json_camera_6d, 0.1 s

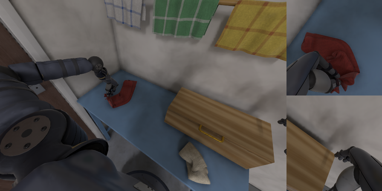R 470 132 356, 0 67 74, 57 -61 55, 96, tips 15 -12 123, 21 106 124, 4 106 125, -13 107 122, -28 104 102. L -212 -5 693, -31 81 49, -69 17 -71, 0, tips 14 -36 125, 19 -50 125, 4 -49 126, -13 -47 122, -28 -49 109. Base. Head 35 48. Camera 585, 0 -67 -74
{"right": {"position": [0.470, 0.132, 0.356], "rotation": [-0.819, -0.426, 0.384, 0.574, -0.608, 0.548], "gripper": 0.096, "thumb": [0.015, -0.012, 0.123], "index": [0.021, 0.106, 0.124], "middle": [0.004, 0.106, 0.125], "ring": [-0.013, 0.107, 0.122], "little": [-0.028, 0.104, 0.102]}, "left": {"position": [-0.212, -0.005, 0.693], "rotation": [0.658, 0.559, -0.506, -0.687, 0.169, -0.707], "gripper": 0.000, "thumb": [0.014, -0.036, 0.125], "index": [0.019, -0.050, 0.125], "middle": [0.004, -0.049, 0.126], "ring": [-0.013, -0.047, 0.122], "little": [-0.028, -0.049, 0.109]}, "base": [0.000, 0.000, 0.000], "head": [0.611, 0.837]}

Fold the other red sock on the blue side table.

{"right": {"position": [0.470, 0.132, 0.356], "rotation": [-0.819, -0.426, 0.384, 0.574, -0.608, 0.548], "gripper": 0.096, "thumb": [0.015, -0.012, 0.123], "index": [0.021, 0.106, 0.124], "middle": [0.004, 0.106, 0.125], "ring": [-0.013, 0.107, 0.122], "little": [-0.028, 0.104, 0.102]}, "left": {"position": [-0.201, -0.011, 0.698], "rotation": [0.677, 0.542, -0.497, -0.644, 0.110, -0.757], "gripper": 0.000, "thumb": [0.017, -0.061, 0.116], "index": [0.019, -0.036, 0.120], "middle": [0.005, -0.043, 0.123], "ring": [-0.013, -0.047, 0.122], "little": [-0.028, -0.049, 0.109]}, "base": [0.000, 0.000, 0.000], "head": [0.611, 0.837]}
